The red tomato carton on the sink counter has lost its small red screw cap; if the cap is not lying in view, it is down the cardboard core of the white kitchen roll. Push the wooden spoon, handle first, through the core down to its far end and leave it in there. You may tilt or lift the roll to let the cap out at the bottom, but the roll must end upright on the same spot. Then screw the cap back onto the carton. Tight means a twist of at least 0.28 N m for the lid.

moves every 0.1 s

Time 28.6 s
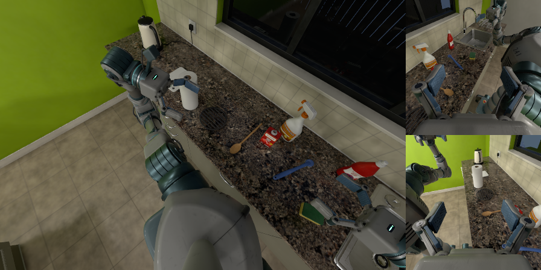C562 R576600267445521581583507555096e615662192 L491583319589525462461497408096e435647355

R500499498 L500499498
B500503501
B499510503
B497520505
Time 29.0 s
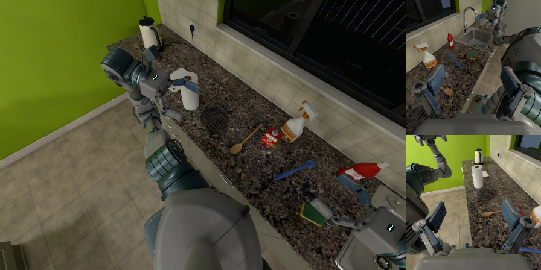C562 R576601267445520581583508555096e613662193 L491583319589526462461497408096e434647357

B496530507
B495539510
B494547513
B493554514
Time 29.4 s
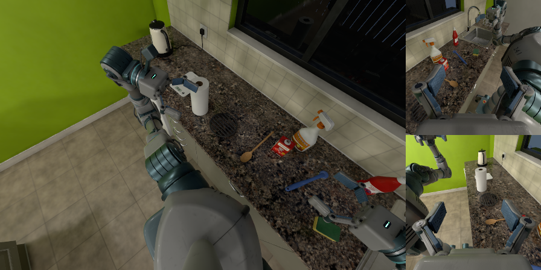C562 R574601269445521581583508555096e614661193 L489583321589526462461497408096e435648356

B493559515
B492562517
B491565518
L499498497 B491566518
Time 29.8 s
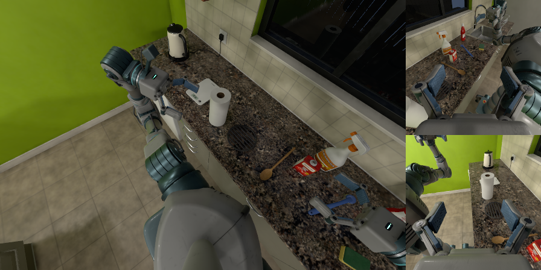C562 R575600267445521581583507555096e616661190 L490584319589525462461497408096e438648353

B491566518
B491564518
B492561517
B493558515
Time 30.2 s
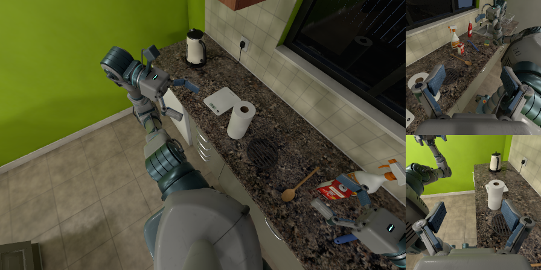C562 R576600266445521581583507555096e617662188 L491584318589525462461497408096e438647353

B493552513
B494545512
B495536510
B497527508
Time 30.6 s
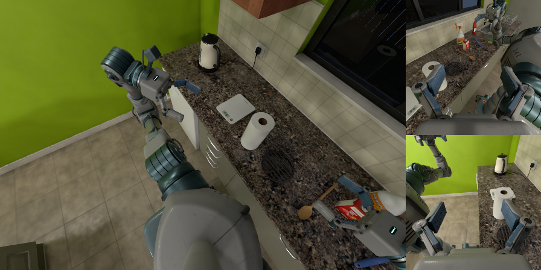C563 R577600265445521581583507555096e617662189 L492584317589525462461497408096e437646353

B498518505
B499508502
hold
hold
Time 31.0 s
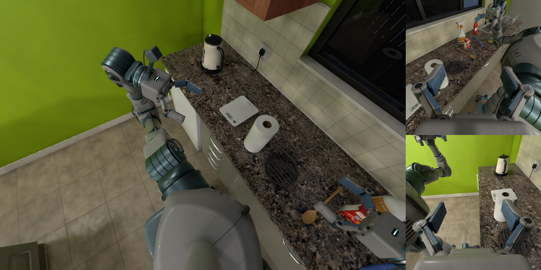C563 R578600264445521581583508555096e616662188 L493583316589525462461497408096e436645353

hold
hold
hold
hold
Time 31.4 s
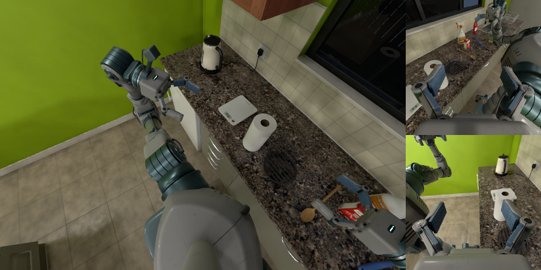C562 R576601267445521581583508555096e614662192 L491583318589526462461497408096e434646356

hold
hold
hold
R508507497495503501500 L506504502501501501500
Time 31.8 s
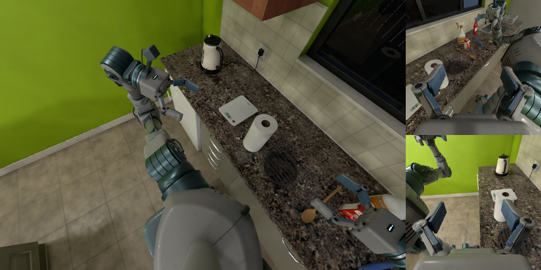C562 R576601266445522581584508554096e615661192 L491584319589525462461497408096e435647355

R517517498490507502497 L513510508501501502500
R525527499486511502500 L520516514502502503500
R530533500482513503496 L523520518502503503500
R532535500481515504500 L524522520502502504500
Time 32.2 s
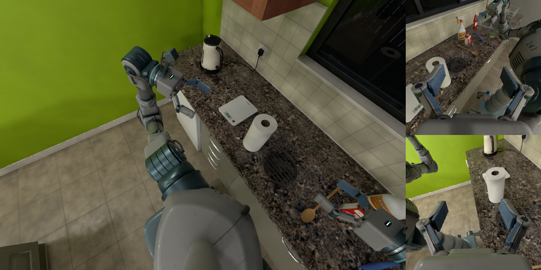C562 R586612267456536582590520539091e615660182 L499591325586529459458497409096e437652354

R532535499482517503500 L525523521503502504500
R531536498482518502500e499495481 L525522521503502504500
R531535498483518502496 L524522521502502504500
R530536497484518502500 L524523520502502503500
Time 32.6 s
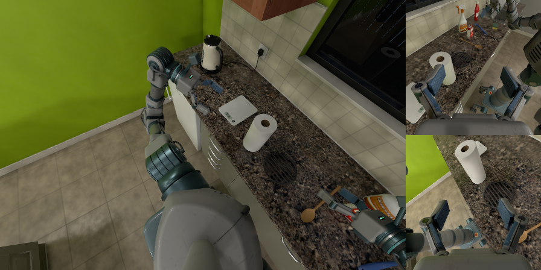C562 R602630267477559578595532504087e614658174 L511603337582537456454497411096e439657352

R528537496485519501500 L525523519503502503500
R525538494486520500500 L526524518503501504500
R523539493488520499495 L525524517503501504496
R521540491488520498500 L525525517503501503500
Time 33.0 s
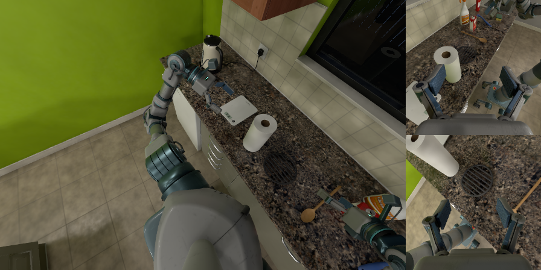C562 R613648265499574568591529469082e612657167 L523614345578543455451498413092e440658352

R519540489489520497500e493507493 L526525516503500503496e501498502
R517541488490520496500 L526526515503500503500
R514543486490520495496 L526526514503500503497
R512543485491520495500 L526526513503500503500
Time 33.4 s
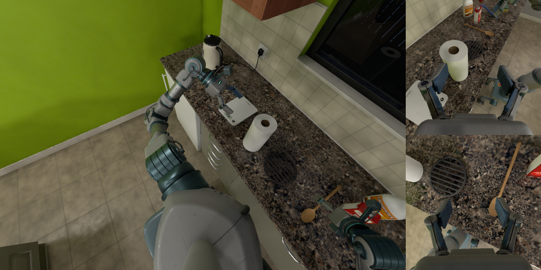C562 R620667260522582552578517440078e609661163 L534627353576548456450498413087e442657353

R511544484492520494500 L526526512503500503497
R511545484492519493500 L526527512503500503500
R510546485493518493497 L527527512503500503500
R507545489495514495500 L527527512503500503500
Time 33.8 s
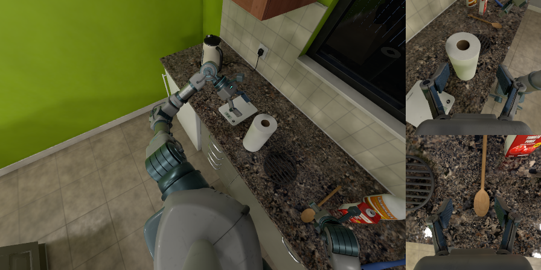C562 R624687254542584534559503419075e603667160 L546640358572554456449499414084e447658355

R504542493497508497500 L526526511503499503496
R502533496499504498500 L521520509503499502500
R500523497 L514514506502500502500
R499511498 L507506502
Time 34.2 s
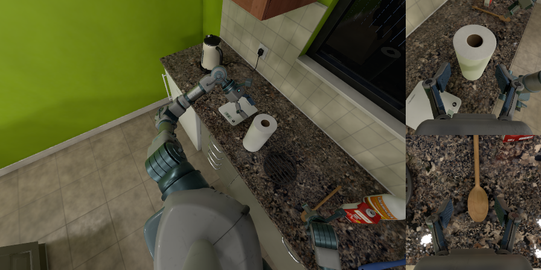C562 R625701253546584530554500416075e597672158 L554649362570557458449499414080e454659356

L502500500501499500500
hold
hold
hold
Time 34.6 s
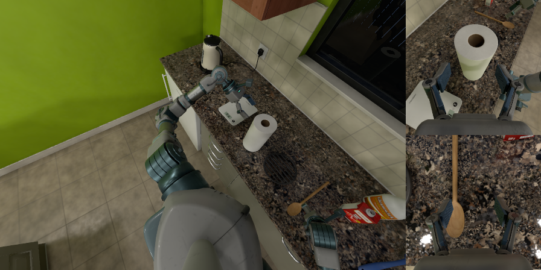C562 R625701253546583530554500416075e597672158 L554649363571558459449500414080e454659356

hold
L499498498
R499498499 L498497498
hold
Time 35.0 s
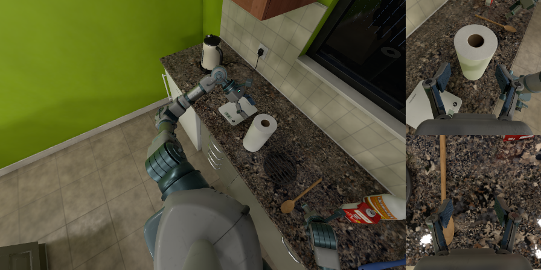C562 R625701253546584530554500416075e597672158 L554648362571558459450500414080e454659356

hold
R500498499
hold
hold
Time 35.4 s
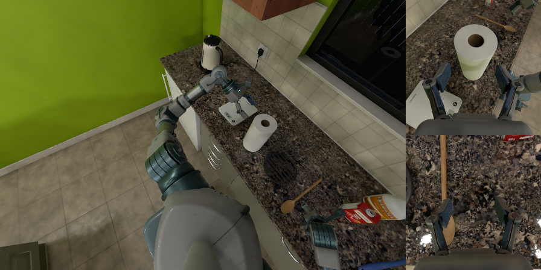C562 R625700253546584530554500416075e597672158 L554648362571558459450500414080e454659356

R489500502
R478501507
R467502512e503506516
R461503514500501500500e523487518
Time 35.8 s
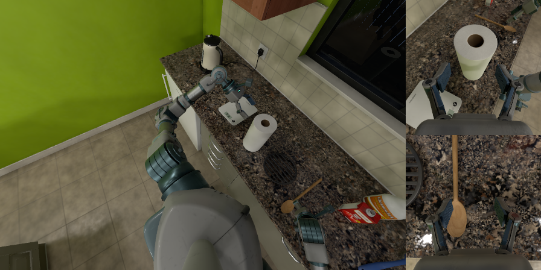C562 R614701257546583530554500416075e596674162 L554648362571558459450500414080e454659357

R466503511e532477519
R477503506e526479517
R488501502e514488510
hold
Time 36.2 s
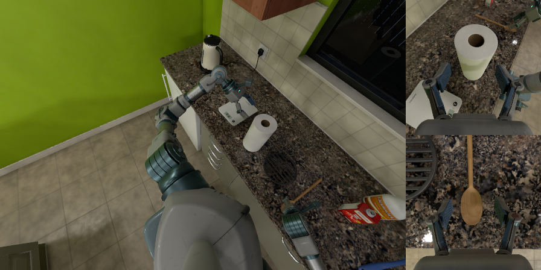C562 R606702260547583530554500416075e606667168 L554648362571558459450500414080e454659356

R500499498500500501500
hold
hold
hold
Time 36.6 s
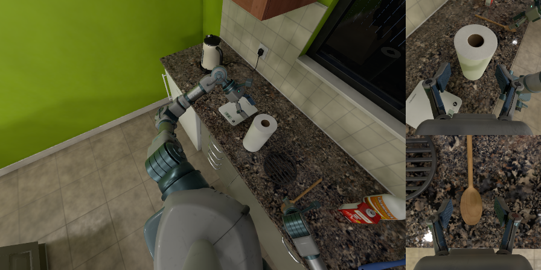C562 R606703260547583530554500416075e607666168 L554648362571558459450500414080e454659356

R498496500498500504500
R497495500495500508500
R497501501495500508500
R498510501496500507500
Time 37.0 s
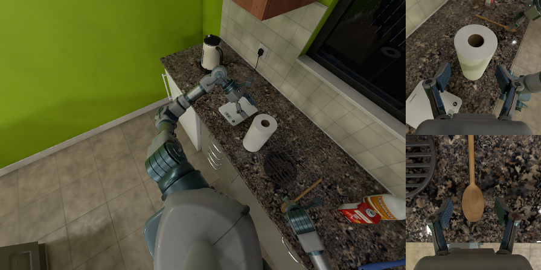C562 R605703261538589524554500416075e608666171 L554648362571558459450500414080e454659356

R499516500
R499517498
R499510498500500500500
hold
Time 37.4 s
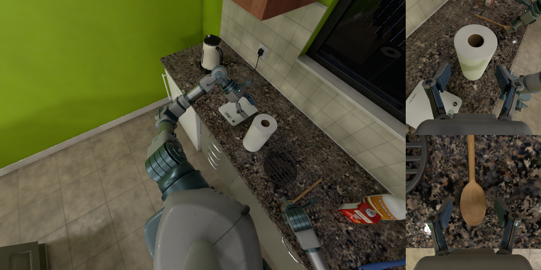C562 R604709261536590523554500416075e606668171 L554648362571558459450500414080e454659356

hold
R500499499500500500460
R500499498500500500460
R500499498500500500460
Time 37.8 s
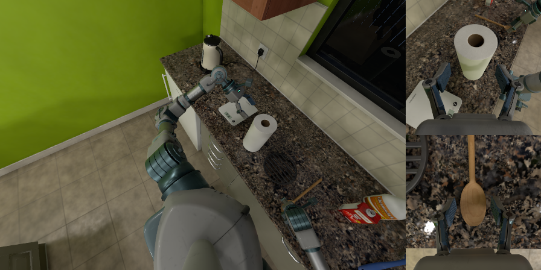C562 R604709261536590523554500416063e606668171 L554648362571558459450500414080e454659356

R500499499500500500467
hold
hold
R500498498
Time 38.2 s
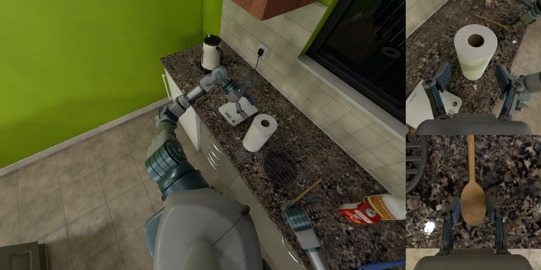C562 R605709261536591523554500416047e606668171 L554648362571558459450500414080e454659356

R500493498
R500488499
R499482499
R499479499
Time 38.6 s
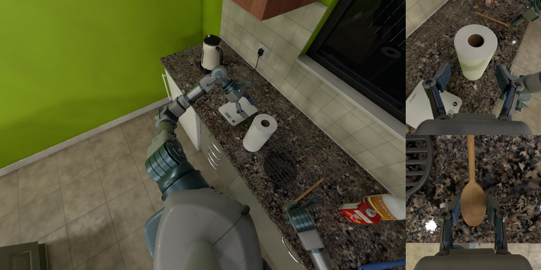C562 R604703261536591523554500416047e607667172 L554648362571558459450500414080e454659356

R500481499
R500486499
R500492499
hold
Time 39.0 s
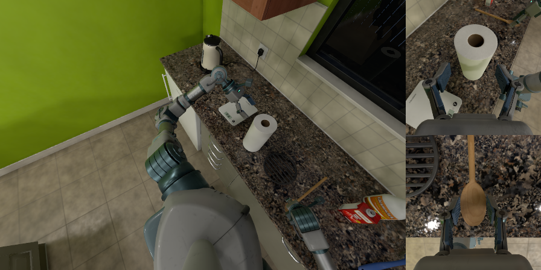C562 R605699261536591523554500416047e609665173 L554648362571558459450500414080e454659356

hold
hold
hold
hold
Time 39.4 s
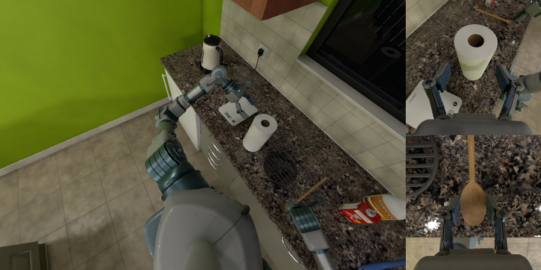C562 R605699261536591523554500416047e609665173 L554648362571558459450500414080e454659356

R499499498
hold
hold
hold
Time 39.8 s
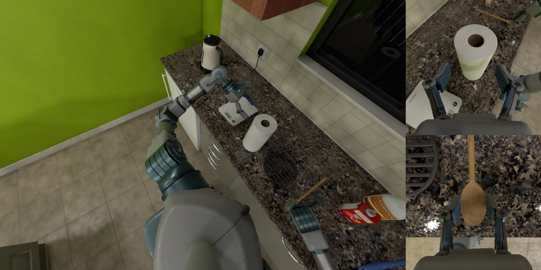C562 R604699261536591523554500416047e609666173 L554648362571558459450500414080e454659356

R500487500501500500500
R499473504503501502500e508491508
R495463514507505509500e515484515
R493457525512508514500e514487522
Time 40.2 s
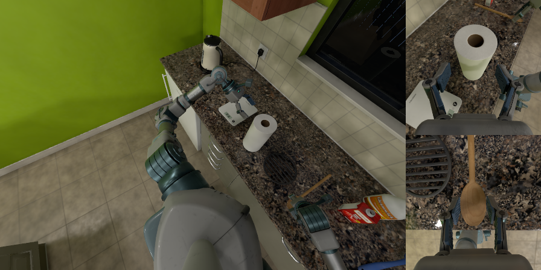C562 R603687265529591528549511413047e612662177 L554648362571558459450500414080e454659356

R492455530513510517500e509495526
R491455531513510519500
R490455531513510519500
R491455531512510520500e509488527
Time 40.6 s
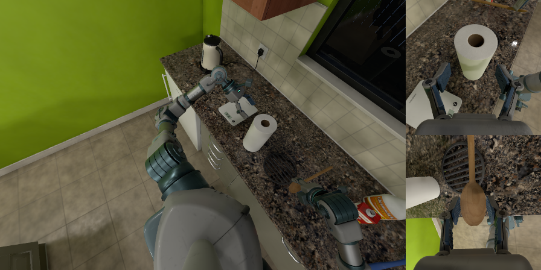C562 R599668279508590542528538412047e615660190 L554648362571558459450500414080e454659356

R492456531510510520500e510484527
R492456530510509521500
R491455530509509522500
R491455530508509522500
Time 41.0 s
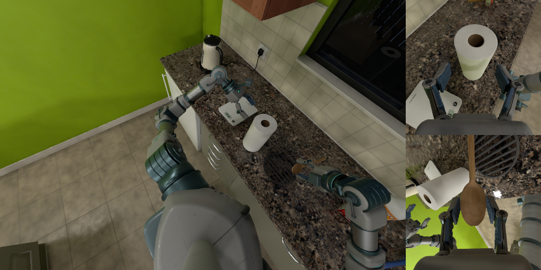C562 R595649293486584553499554416047e617655203 L554648362571558459450500414080e454659356

R491455530507508522500
R491455530506508522500
R492455530505508523500
R492454529503507523500
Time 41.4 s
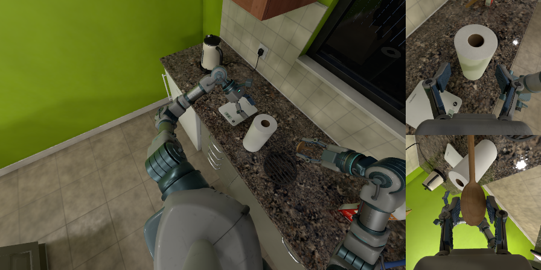C562 R592630307466571561470554421047e616650218 L554648362571558459450500414080e454659356

R491453528502507524500
R491451527501508523500
R492451525500508522500e491481533
R492450523499507522500e490478532
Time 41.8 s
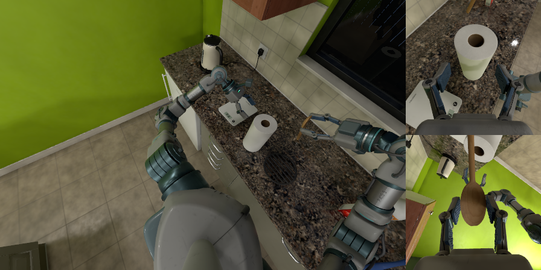C562 R588609320450557565446538425047e613641233 L554648362571558459450500414080e454659356

R491450521497508521500e491473529
R491448519495509520500
R489451522494508519500
R487458526494507517500
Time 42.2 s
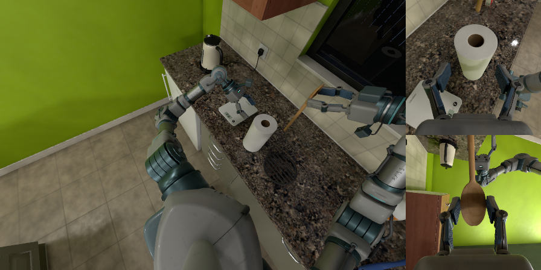C562 R583588330442547566429512430047e609627245 L554648362571558459450500414080e454659356

R485473532495506513500
R485488535497504508500
R487498530499503504500
R490501521500502502500
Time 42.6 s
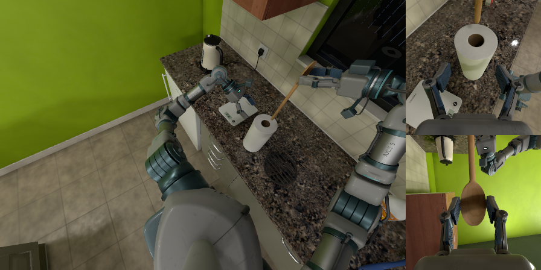C562 R577584344440544567425500434047e602618253 L554648362571558459450500414080e454659355

R496501509
hold
R500499497
hold
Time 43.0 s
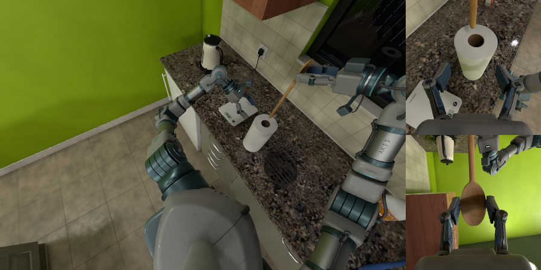C562 R577584346441544567425500434047e601618254 L554648361571558459450500414080e454659355

hold
hold
R499498497
hold
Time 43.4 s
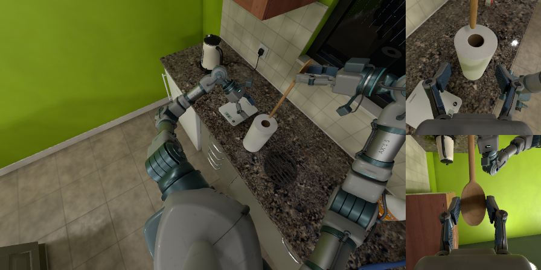C562 R576584346441544567425500434047e601618254 L554648361571558459450500414080e454659355

hold
hold
R497509495e497513501 L502506496
R495519493 L504514494501500501500
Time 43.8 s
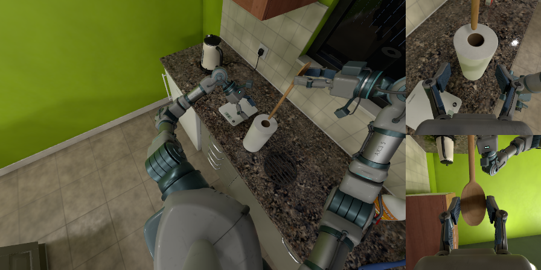C562 R576587345441544568425500434047e601620254 L555651361570558459450500414080e454659355

R496525494 L506522492501500502500
R498528495 L508527491502500502500
R500535497 L509529491502500502500e504514491
R501540498 L508526491
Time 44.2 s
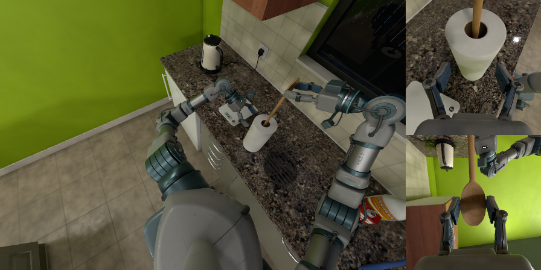C562 R575602344441544568425500434047e601633251 L558663358569561460449500414080e455664352

R500546498 L507523492501499501500
R499549498 L507520493
R500549498e492535490 L507519494
R500549498 L506517495
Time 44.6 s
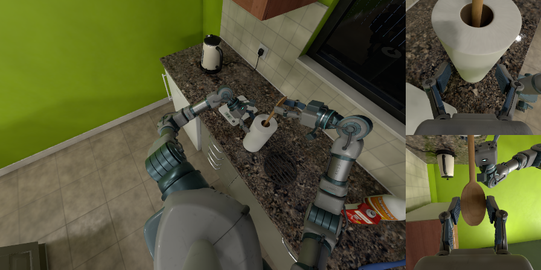C562 R575623344441543568425500434047e600648246 L562673356568561461450500413080e455668349

R500550498 L504510496
R500548498
R500539498
R500528498 L499498498
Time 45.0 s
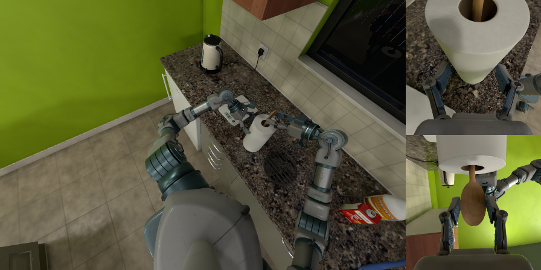C562 R575643344440543567425500434047e596660240 L562674355568561461450500413080e456669348

R500519498
R500513499
R500506498
R500500498
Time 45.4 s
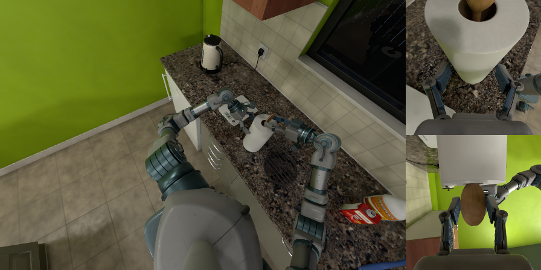C562 R575648344440543567425500434047e595663239 L562675355569561461450500413080e456669348

hold
hold
R499499498500500500533
hold
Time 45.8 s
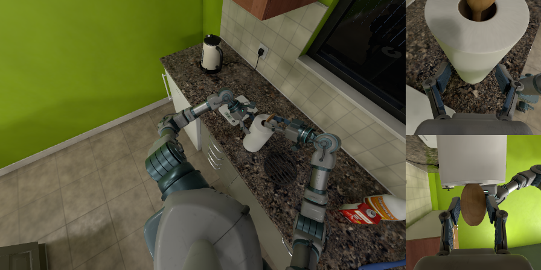C562 R575648344440543567425500434050e595664239 L562675355568561461450500413080e456669348

hold
hold
hold
hold
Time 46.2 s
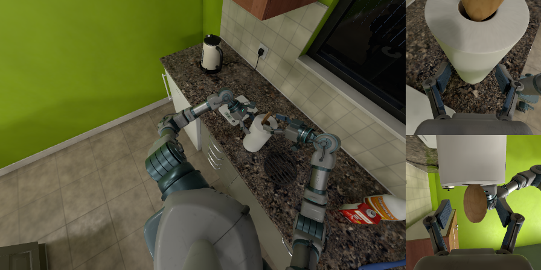C562 R575648344440543567425500434080e595664239 L562675355569561461450500413080e456669348

R503499494499501499500
R510500486498501498500
R517503477497501497500e508502487
R523509470495502496500e510504481
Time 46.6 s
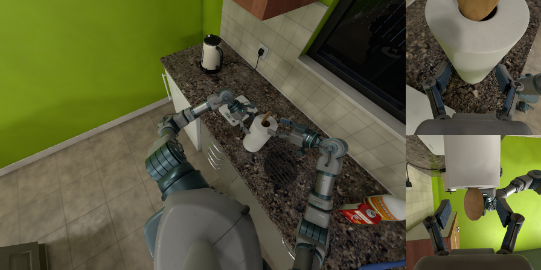C562 R580650338443548567424500435080e598664235 L562675355569561461450500413080e456669348

R518521474493502495500
R507534486493502494500
R498540498493502494500
R494539504494502496500
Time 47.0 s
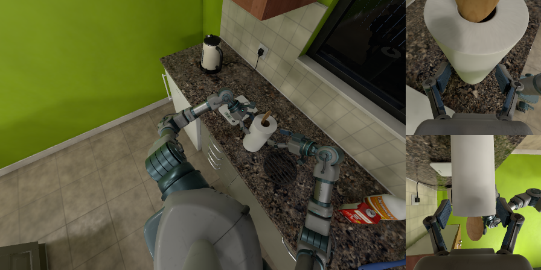C562 R583665334450559563422500438080e599668229 L562675356568561461450500413080e455669349

R493529506497502497500
R494519504
R495509505 L501497498
R493503507 L504496496500500501500
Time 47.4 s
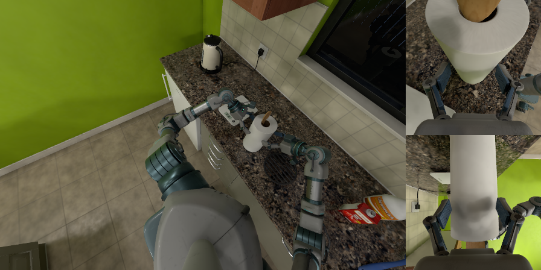C562 R581673337452561563421500439080e596670229 L562674355568562461450500413080e456669348

R492499508500500500500 L505495495
R494498506 L504495495
R494498503 L503496496
R494497502
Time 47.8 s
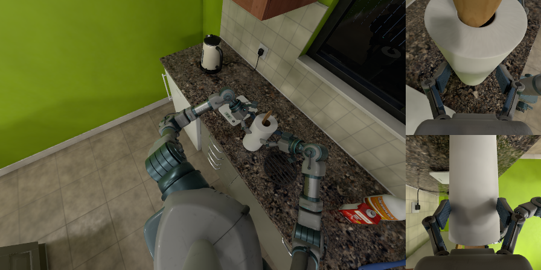C562 R579673339453562563420500440082e595670231 L563673355568562461451500413081e457669349

L503498494
hold
hold
R489497501 L496497496
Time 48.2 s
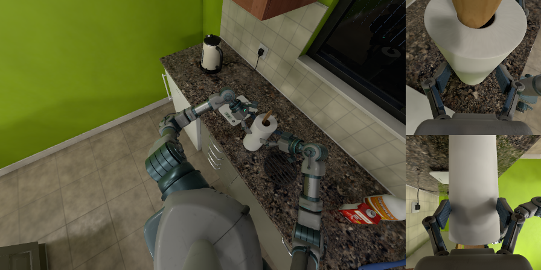C562 R579673339453562563420500440081e595670231 L564673355568562461451500413081e457669349

R481496503 L487496498
R469496506 L475497501
R459497508 L465498504
R454498509 L460498505e469494493
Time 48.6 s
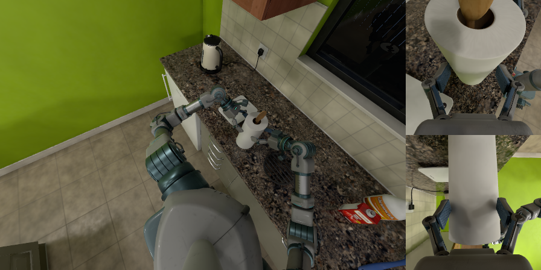C562 R566672342453562563420501440081e591671234 L551673358568562461451500413081e447666348

R453498509 L460498505
R454498508 L460499505
R454498508 L461499505
R459497506 L466498504
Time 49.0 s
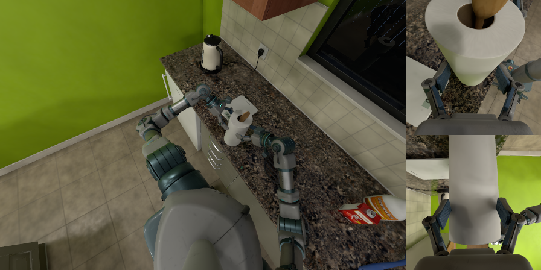C562 R549672345454562563420501440082e585673238 L533673361568562461451500413081e433663342

R465496505 L472497503
R476488503 L482489500
R487480501 L493481498
R504476497 L509478494
